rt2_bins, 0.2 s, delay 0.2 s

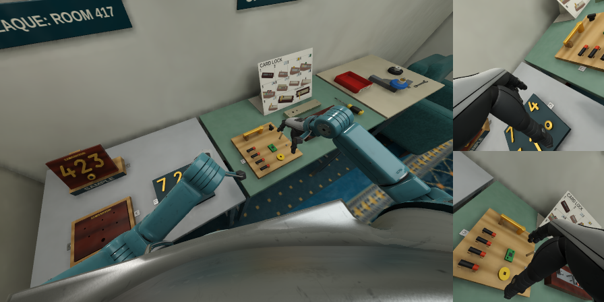R 412 -355 189, 0 0 -100, 100 0 0, 96, tips 15 -12 123, 21 106 124, 4 106 125. L 346 -23 193, 0 0 -100, -100 0 0, 71, tips 15 12 123, 15 -104 124, 6 -44 78. Base. Camera 93 -18 676, 55 -14 -82, -25 -97 0

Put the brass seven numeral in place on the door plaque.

0 128 128 128 128 128 128 0 128 128 128 128 128 128 128 128 128 130 134 124 128 128 116 109 128 119 129 128 137 128 128 128 128 128 128 128
